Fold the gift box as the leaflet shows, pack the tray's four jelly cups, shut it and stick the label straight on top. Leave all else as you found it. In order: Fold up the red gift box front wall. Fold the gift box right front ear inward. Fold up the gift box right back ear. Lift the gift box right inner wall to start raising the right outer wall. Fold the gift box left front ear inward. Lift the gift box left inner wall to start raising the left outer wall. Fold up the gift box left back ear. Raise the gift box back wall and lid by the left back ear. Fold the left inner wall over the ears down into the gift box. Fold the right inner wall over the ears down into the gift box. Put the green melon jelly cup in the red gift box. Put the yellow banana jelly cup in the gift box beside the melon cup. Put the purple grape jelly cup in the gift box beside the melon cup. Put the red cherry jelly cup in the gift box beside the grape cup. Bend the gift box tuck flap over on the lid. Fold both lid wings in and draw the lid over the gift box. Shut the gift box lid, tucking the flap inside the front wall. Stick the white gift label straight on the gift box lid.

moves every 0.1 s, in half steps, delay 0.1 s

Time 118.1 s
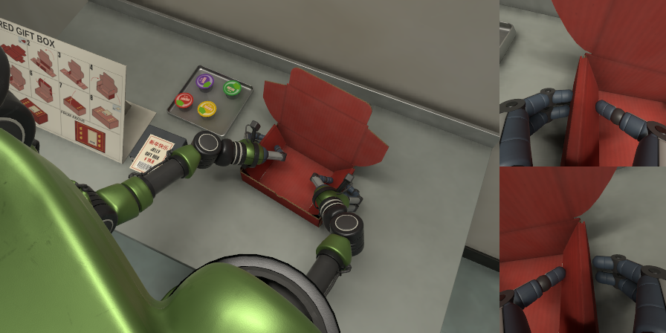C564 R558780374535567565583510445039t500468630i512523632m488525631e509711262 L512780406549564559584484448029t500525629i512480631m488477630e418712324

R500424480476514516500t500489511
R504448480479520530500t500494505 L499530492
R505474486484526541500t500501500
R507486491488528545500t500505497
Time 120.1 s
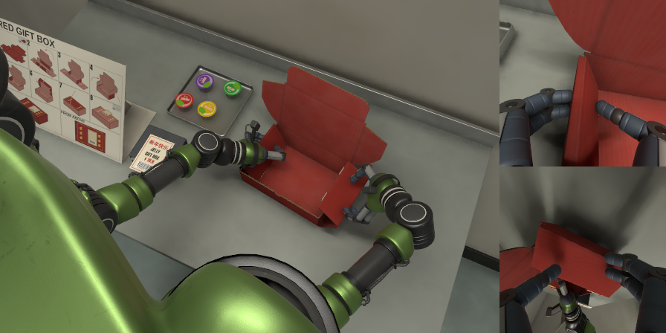C564 R562764360455583532485528405060t500461637i512538639m488538639e521709270 L512781406549565558583483447029t500525629i512480631m488477630e418711324

R512512495490528547500
R510514495490528547500
R512514495488528547500
R511512493488526543500
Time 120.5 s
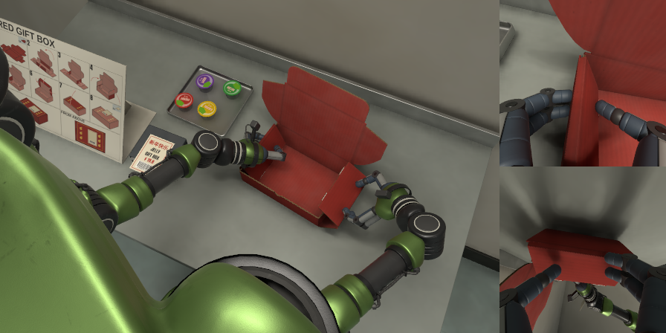C564 R563766359438569537462514409060t500461637i512538639m488538639e526707271 L512781406549565558583483447029t500525629i512480631m488477630e418711324

R508508497491518529500
R504504500497508514500
R502502502
hold
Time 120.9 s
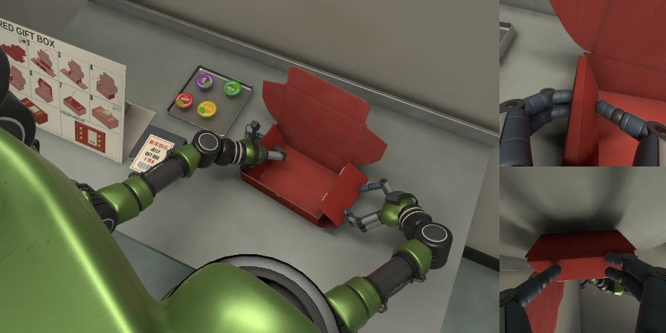C564 R565767358429557542449500414060t500461637i512538639m488538639e529706272 L512781406549565558583484447029t500525629i512480631m488477630e418711324

hold
hold
R500502504
R499504506
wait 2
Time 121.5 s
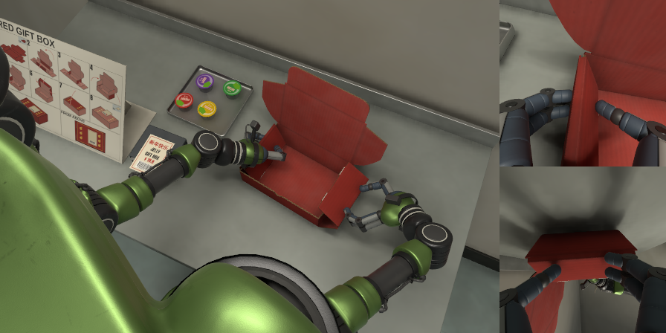C564 R564767358429557542449500414060t500461637i512538639m488538639e529706273 L512781406549565558583484447029t500525629i512480631m488477630e418711324

R502502504
hold
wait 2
Rt500493502i500507502m500506502
Rt500473504i500526504m500526504
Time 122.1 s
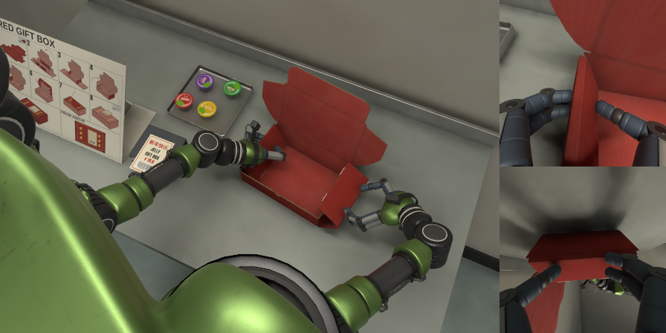C564 R565767358430557542449500414060t500461637i512538639m488538639e529706273 L512781406549565558583484447029t500525629i512480631m488477630e418711324

Rt500451498i500548498m500548498
Rt500450490i500554488m500554488
Rt500463485i500536487m500536487
Rt500481489i500519489m500519489
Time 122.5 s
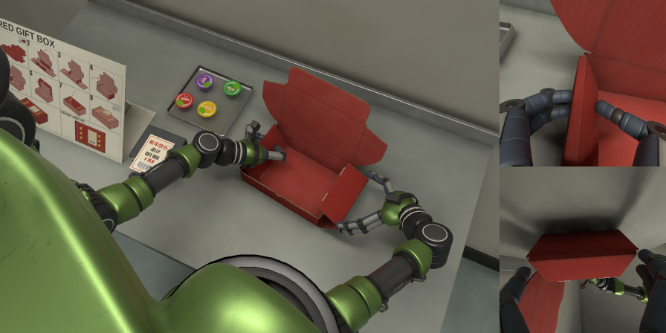C564 R565767358430557542449500414126t500410635i512591636m488591636e529706273 L512781406549565558584484447029t500525629i512480631m488477630e418711324

Rt500491494
hold
R500500502i500503498
R505488494
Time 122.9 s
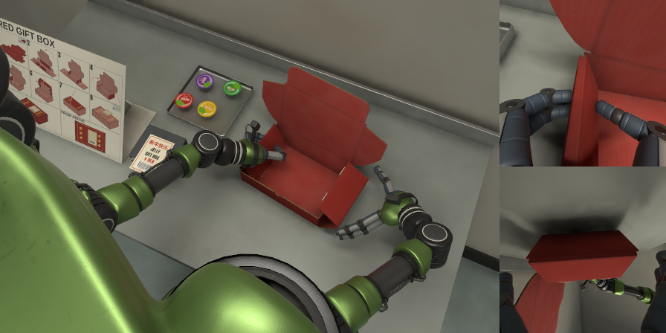C564 R565767358430557542449500414126t500397627i512600630m488602629e529706273 L512781406549565558583484447029t500525629i512480630m488477630e418711324

R511474487
R516462479
R516460477
R512470483
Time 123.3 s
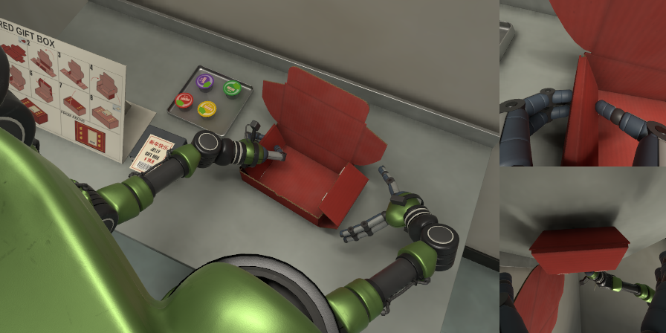C564 R567762355430558542449501414126t500397626i512603628m488602629e528707271 L512781406549565558583484447029t500524629i512480630m488477630e418711324

hold
hold
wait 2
Rt500503503i500497503m500498502
Rt500511509i500489509m500490508
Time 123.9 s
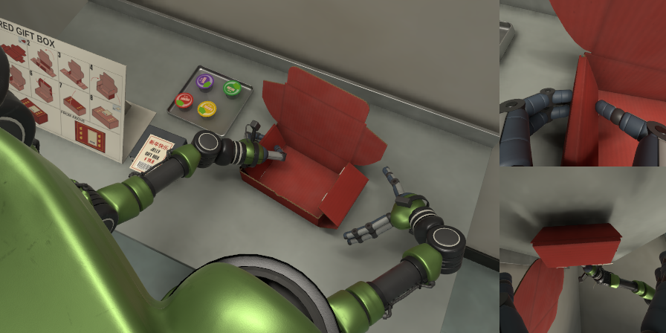C564 R568759353430557542449500414126t500397626i512603628m488602629e528707270 L512781406549565558583484447029t500525629i512480630m488477630e419711324

Rt500520515i500479514m500480514
Rt500524515i500476515m500476515
Rt500518511i500481510m500481511
Rt500510505
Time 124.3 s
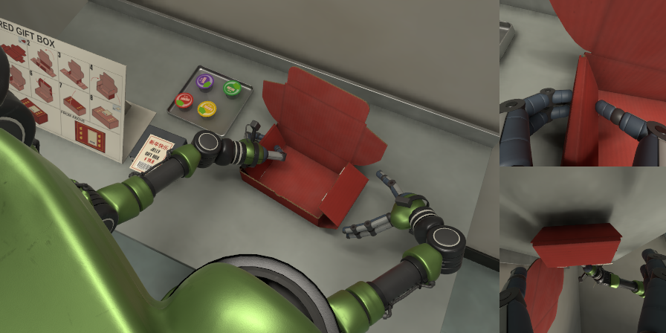C564 R568759353429557542449500414126t500415640i512584641m488585641e528707270 L512781406549565558583484447029t500525629i512480630m488477630e419711324

Rm500495502
hold
Rt500503500i500497500m500497500
R495498506501492490500t500511500i500488500m500489500
R489494509504482480500t500512500i500488500m500488500
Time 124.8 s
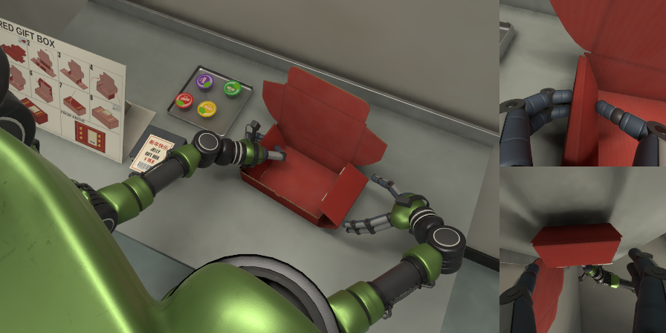C564 R568759353430557542449500414126t500425645i512573646m488573647e528707270 L512781406549565558583484447029t500525629i512480630m488477630e419711324

R483490511506474472500t500512500i500488500m500489500
R481488512509472469500t500511500i500488500m500489500
R479488512509472469500t500511500i500488500m500489500
R479490512509472469500t500511500i500488500m500489500
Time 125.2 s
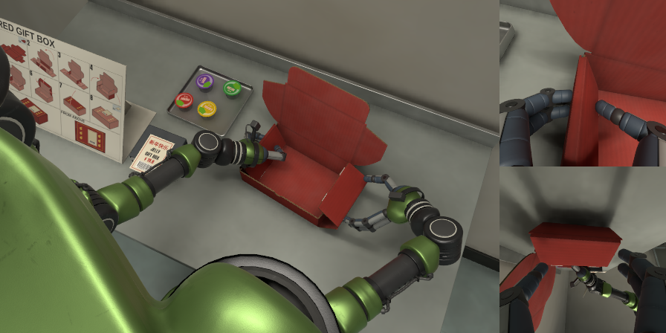C564 R565758354434566535462510408100t500441646i512557647m488558647e526707271 L512781406549565558583484447029t500525629i512480630m488477630e419711324

R481490510509472469500t500511499i500488496m500489499
R481490510509472469500t500511495i500488492m500489495
R483490513507472468500t500512489i500487485m500488489
R481492514507470468500t500512485i500495493m500488485
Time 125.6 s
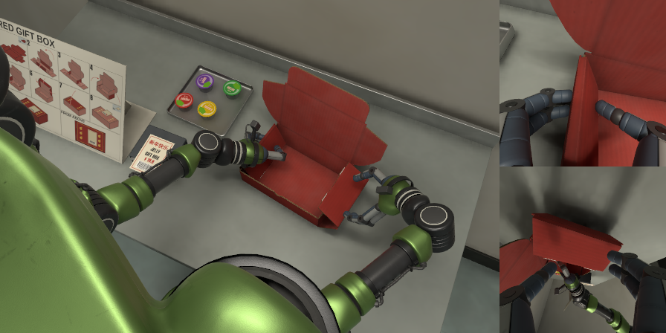C564 R562756356443577528482521404070t500455644i512541643m488544645e524708270 L512781406549565558583483447029t500525629i512480630m488477630e419711324

R483494515509470469500t500505493i500496493m500496493
R483496515509472469500t500504494i500498496m500497494
R484496517509472469500t500505499i500495497m500497500
R484498519507472468500t500501498i500499499m500499498
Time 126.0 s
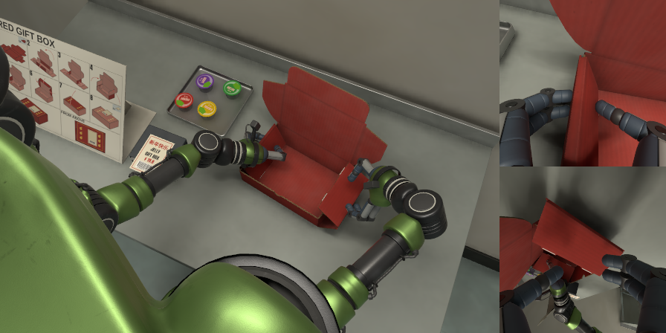C564 R559755358455586523505528404051t500465632i512533632m488534633e521708271 L512781406549565558583483447029t500525629i512480630m488477630e419711324

R484500519507472468500t500500498
R484502519509472469500
R486502519509472469500m500500499
R486502521509472469500
